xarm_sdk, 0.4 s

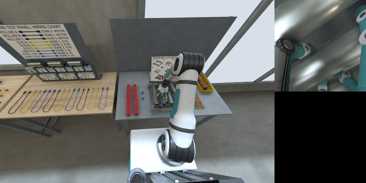R 574 -114 60, -2 0 -100, -1 100 0, 46, tips 0 -31 146, 90 -32 144, 11 29 145, -14 28 146, -94 -36 143. Base. Camera 17 181 886, 60 -3 -80, -6 -100 0
arm.set_servo_cartesian([573.8, -113.6, 60.4, 179.9, -1.2, -179.4])
arm.set_gripper_position(248)
arm.move_thumb(0.0, -30.8, 145.5)
arm.move_index(89.9, -32.5, 143.9)
arm.move_middle(10.7, 29.0, 145.2)
arm.move_ring(-13.8, 28.4, 145.8)
arm.move_little(-94.3, -36.0, 142.6)
base.move(0.0, 0.0, 0.0)

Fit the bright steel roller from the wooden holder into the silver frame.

arm.set_servo_cartesian([574.5, -112.7, 72.3, 180.0, -1.0, -179.1])
arm.set_gripper_position(289)
arm.move_thumb(0.0, -34.9, 145.6)
arm.move_index(93.1, -32.5, 142.7)
arm.move_middle(15.1, 32.7, 145.4)
arm.move_ring(-17.8, 32.8, 146.0)
arm.move_little(-98.1, -35.3, 140.6)
base.move(0.1, 0.0, 0.0)
